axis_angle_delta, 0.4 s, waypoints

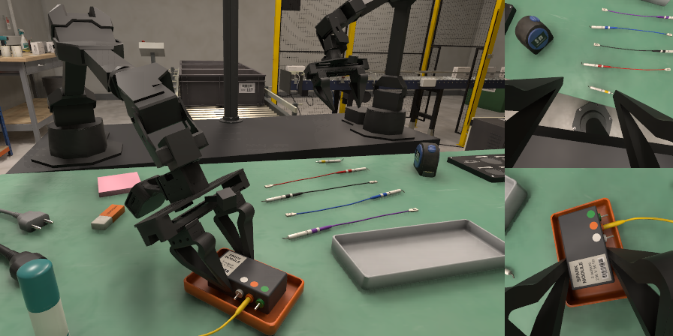R 667 -207 22, 38 34 -86, 65 -76 -1, 43. L 301 151 135, 53 4 -85, -5 -100 -8, 64. Camera 968 -283 275, -89 28 -37, 29 96 2

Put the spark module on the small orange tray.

right position: 0.0 0.0 -0.3; rotation: -0.12 -0.70 -0.70 0.2; gripper: 5.8
left position: 0.0 0.0 0.0
